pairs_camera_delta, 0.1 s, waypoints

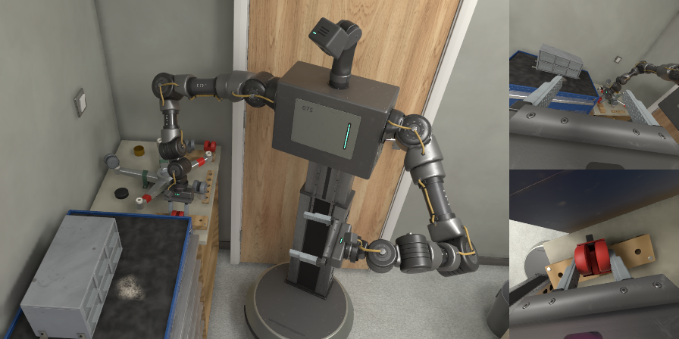R -305 186 1772, -9 92 37, -99 -12 8, 48. L 123 171 1168, -92 -22 31, 37 -75 55, 110. Base. Camera 1360, 4 -76 -64

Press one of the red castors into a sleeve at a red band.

R: position x=-2 y=-44 z=-40 rotation rx=+0.1 ry=+0.0 rz=+0.0 grip=-10 | L: position x=+0 y=+0 z=+0
